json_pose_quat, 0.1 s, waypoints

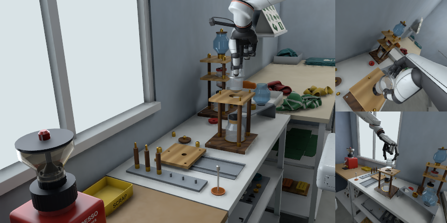R 556 -172 334, 1 -1 -100, 29 -96 1, 48, tips 21 31 177, 34 100 178, 9 100 178, -14 60 80, -31 59 72. Base. Camera 121 1099 593, 50 -81 -31, -86 -51 -5
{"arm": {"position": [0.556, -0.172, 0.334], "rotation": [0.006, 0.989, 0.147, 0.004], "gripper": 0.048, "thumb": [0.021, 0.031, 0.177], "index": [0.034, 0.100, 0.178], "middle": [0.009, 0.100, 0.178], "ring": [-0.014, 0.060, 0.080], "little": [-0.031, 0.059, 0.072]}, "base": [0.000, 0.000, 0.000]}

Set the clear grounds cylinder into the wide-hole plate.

{"arm": {"position": [0.556, -0.172, 0.329], "rotation": [0.001, 0.989, 0.148, 0.002], "gripper": 0.033, "thumb": [0.022, 0.046, 0.174], "index": [0.033, 0.091, 0.176], "middle": [0.009, 0.092, 0.176], "ring": [-0.015, 0.060, 0.080]}}
